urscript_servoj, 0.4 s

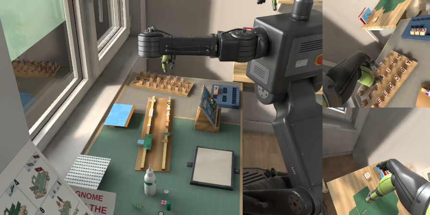R joints 105 54 -70 117 -101 97 -119, 448 -203 363, 0 0 -100, 100 0 0, 96, tips 15 -12 123, 21 106 124, 4 106 125, -13 107 122, -28 104 102. L joints 90 68 -105 93 119 -49 -53, 476 301 104, 1 0 -100, -43 90 0, 16, tips 15 -25 125, 15 -68 126, 6 -44 73, -10 -40 66, -22 -39 59. Torso joints 340. Base. Camera -885 923 853, 77 -33 -55, -39 -92 1
servoj([1.8326, 0.9349, -1.2295, 2.0462, -1.7578, 1.6967, -2.0804]) # right
rq_move(0) # right
set_thumb([0.015, -0.012, 0.123]) # right
set_index([0.021, 0.106, 0.124]) # right
set_middle([0.004, 0.106, 0.125]) # right
set_ring([-0.013, 0.107, 0.122]) # right
set_little([-0.028, 0.104, 0.102]) # right
servoj([1.5713, 1.1847, -1.8256, 1.6312, 2.0753, -0.8481, -0.9328]) # left
rq_move(213) # left
set_thumb([0.015, -0.025, 0.125]) # left
set_index([0.015, -0.068, 0.126]) # left
set_middle([0.006, -0.044, 0.073]) # left
set_ring([-0.010, -0.040, 0.066]) # left
set_little([-0.022, -0.039, 0.059]) # left
set_torso([0.340])
set_base([0.000, 0.000, 0.0000])

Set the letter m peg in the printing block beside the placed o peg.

servoj([1.8329, 0.9353, -1.2292, 2.0470, -1.7575, 1.6968, -2.0800]) # right
servoj([1.4945, 1.1147, -1.8234, 1.3816, 2.0430, -0.7094, -0.7568]) # left
rq_move(211) # left
set_thumb([0.015, -0.024, 0.125]) # left
set_middle([0.006, -0.044, 0.074]) # left
set_little([-0.021, -0.039, 0.060]) # left
set_base([0.000, 0.000, 0.0001])
